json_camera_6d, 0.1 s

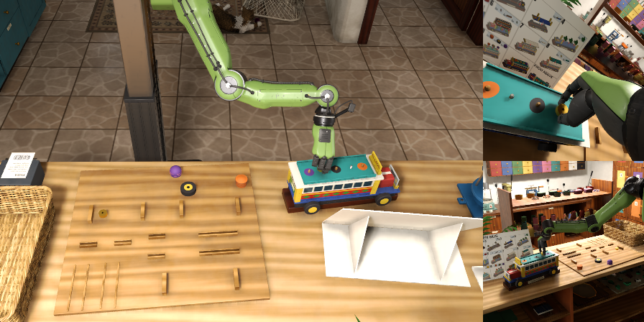R 249 17 1405, -5 66 75, -6 74 -67, 8, tips 9 30 125, 21 62 126, 6 45 69, -10 42 61. Base. Camera 1172, 4 -70 -72
{"arm": {"position": [0.249, 0.017, 1.405], "rotation": [0.997, 0.076, -0.003, -0.058, 0.744, -0.665], "gripper": 0.008, "thumb": [0.009, 0.030, 0.125], "index": [0.021, 0.062, 0.126], "middle": [0.006, 0.045, 0.069], "ring": [-0.010, 0.042, 0.061]}, "base": [0.000, 0.000, 0.000]}

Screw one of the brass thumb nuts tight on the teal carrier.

{"arm": {"position": [0.250, 0.017, 1.405], "rotation": [0.997, 0.077, -0.002, -0.059, 0.744, -0.666], "gripper": 0.000, "thumb": [0.019, 0.043, 0.121], "index": [0.018, 0.051, 0.122], "middle": [0.006, 0.045, 0.069], "ring": [-0.010, 0.042, 0.061]}, "base": [0.000, 0.000, 0.000]}
